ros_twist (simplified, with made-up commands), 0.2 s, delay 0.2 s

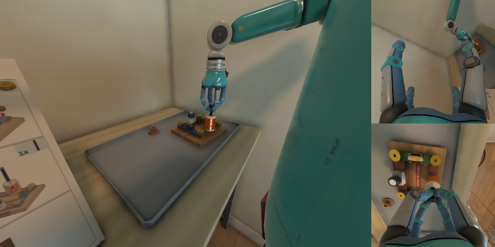R 330 -472 122, 1 -2 -100, -71 70 -2, 4, tips 0 -8 123, 7 0 123, 0 10 123, -10 0 122. L 339 -20 424, 28 -96 -7, -92 -25 -29, 126, tips 0 73 123, 73 0 123, 0 -73 123, -73 0 123. Base. Head -51 24. Camera 134 -72 253, 57 -71 -41, -78 -62 0

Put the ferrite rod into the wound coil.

right_twist: {linear: {x: -0.001, y: 0.000, z: -0.019}, angular: {x: 0.00, y: 0.00, z: 0.00}}
right_gripper: {position: 0.000}
right_thumb: {thumb_x: 0.000, thumb_y: 0.000, thumb_z: 0.000}
right_index: {index_x: 0.000, index_y: 0.000, index_z: 0.000}
right_middle: {middle_x: 0.000, middle_y: 0.000, middle_z: 0.000}
right_ring: {ring_x: 0.000, ring_y: 0.000, ring_z: 0.000}
left_twist: {linear: {x: 0.000, y: 0.000, z: 0.000}, angular: {x: 0.00, y: 0.00, z: 0.00}}
left_gripper: {position: 0.126}
left_thumb: {thumb_x: 0.000, thumb_y: 0.000, thumb_z: 0.000}
left_index: {index_x: 0.000, index_y: 0.000, index_z: 0.000}
left_middle: {middle_x: 0.000, middle_y: 0.000, middle_z: 0.000}
left_ring: {ring_x: 0.000, ring_y: 0.000, ring_z: 0.000}
cmd_vel: {linear: {x: 0.000, y: 0.000}, angular: {z: 0.00}}
head: {pan: 0.00, tilt: 0.00}
